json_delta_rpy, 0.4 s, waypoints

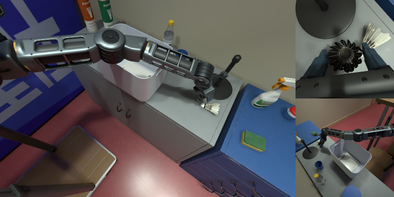R 877 -602 936, 39 -24 -89, -52 -86 0, 77. Camera 368 -573 1538, 43 27 -86, 58 -81 3

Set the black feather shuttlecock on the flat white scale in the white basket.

{"arm": {"position": {"x": -0.5, "y": -0.7, "z": 0.8}, "rotation": {"roll": -0.3, "pitch": -0.3, "yaw": 0.0}, "grip": 0.77}}
